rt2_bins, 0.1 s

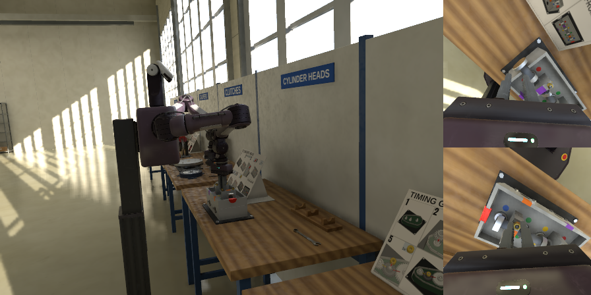R 351 -24 156, 0 0 -100, -56 83 0, 12. L 370 192 197, 0 1 -100, 69 -72 0, 22. Base. Camera -65 -1566 579, 26 96 -13, 96 -27 -6

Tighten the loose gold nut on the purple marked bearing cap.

0 128 128 128 128 128 128 192 128 128 128 128 128 128 205 128 128 128
